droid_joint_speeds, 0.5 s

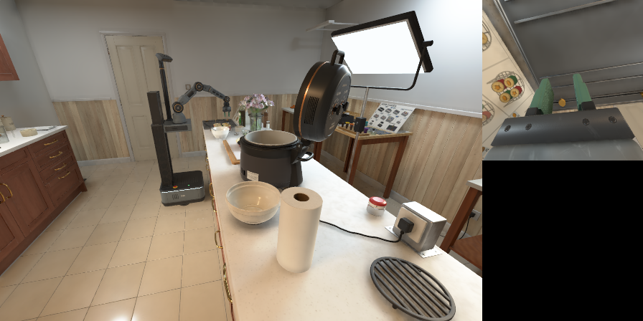R joints -6 43 78 0 59 97, 602 59 92, -1 0 -100, -100 2 1, 36. Torso joints 568. Base. Camera 204 -2320 545, 21 89 -40, 97 -24 -1

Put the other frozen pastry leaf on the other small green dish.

[-0.35, 0.38, -0.53, 0.00, 0.16, 0.35, 0.61, 0.000, 0.000, 0.000, 0.000]
